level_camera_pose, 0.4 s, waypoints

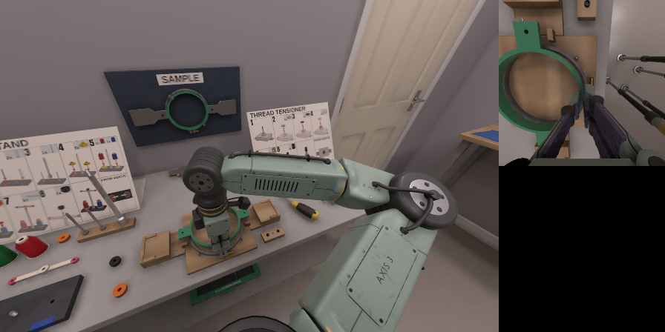R -79 434 248, 0 100 1, 36 1 -93, 5. Base. Camera 481, 0 59 81, 100 0 0
R480608312500600501536501407005 B500500500

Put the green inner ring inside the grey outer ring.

R480609312500600500537500407000
